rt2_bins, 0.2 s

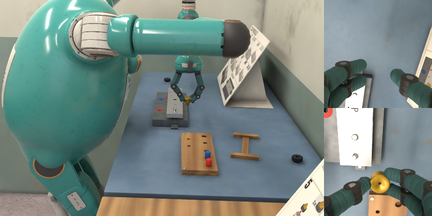R 345 -45 110, 0 1 -100, 99 -15 0, 16, tips 0 -17 145, 12 16 146, -12 17 146. L 456 359 203, 1 0 -100, 99 -15 1, 30, tips 0 24 145, 12 -22 147, -12 -22 147. Base. Camera -16 -1275 533, 21 92 -34, 98 -21 2

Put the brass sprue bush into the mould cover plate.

0 128 174 128 128 130 161 254 128 126 129 128 130 129 128 130 129 128 128 128 128 128 128 194 128 128 128 128 128 128 128 128 128 128 128 128
